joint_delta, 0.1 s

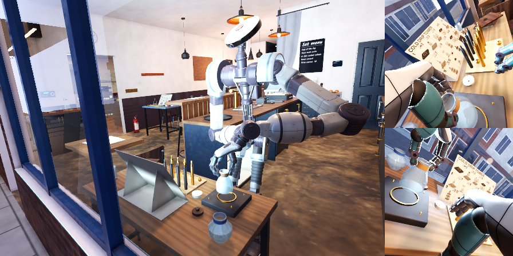R joints -2 13 -56 126 -53 -91 67, 341 31 820, 24 -9 -97, 91 -33 26, 119, tips 21 -14 152, 30 130 154, 6 130 155. L joints 41 58 -56 122 54 -51 3, 513 146 891, 2 -2 -100, -61 80 -2, 37, tips 22 -28 153, 34 -86 154, 9 -86 154. Torso joints 554. Base. Camera 1310 658 1338, -73 -65 -22, -65 76 -6

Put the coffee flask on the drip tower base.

R500500499500499500500500t500500500i500500500m500500500 L490498496492494510496485t501483496i499508498m500509497 B500500500
